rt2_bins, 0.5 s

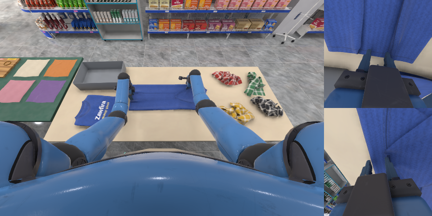R 738 -231 36, 35 0 -94, -94 0 -35, 40. L 623 263 30, 0 1 -100, -100 -1 0, 40. Base. Head 0 62. Camera 95 0 810, 47 0 -88, 0 -100 0

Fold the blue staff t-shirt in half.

0 132 128 128 128 123 128 147 132 128 128 128 128 128 147 128 128 128 128 128
